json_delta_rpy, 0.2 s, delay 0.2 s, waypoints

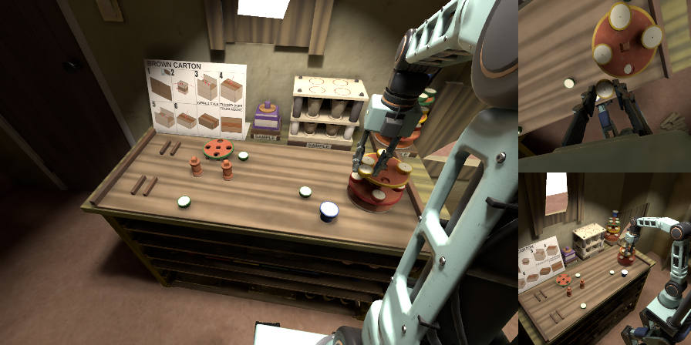R 471 -79 194, 1 0 -100, -19 -98 0, 39. Base. Head 8 45. Camera 0 146 605, 70 10 -71, 14 -99 0

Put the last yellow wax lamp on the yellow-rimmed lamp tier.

{"arm": {"position": {"x": 2.0, "y": -59.5, "z": -1.9}, "rotation": {"roll": -0.3, "pitch": 0.2, "yaw": 0.0}, "grip": 0.20}, "base": {"forward": 0.0, "left": 0.3, "turn_left": 0.0}, "head": {"pan": 0.7, "tilt": 1.0}}
